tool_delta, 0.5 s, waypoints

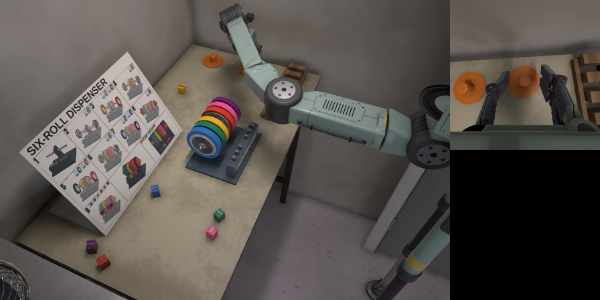R 84 784 1194, 26 83 50, 88 0 -47, 58. Base. Camera 864, -1 74 67, 100 1 0

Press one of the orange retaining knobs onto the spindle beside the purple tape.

R475499535500499499500
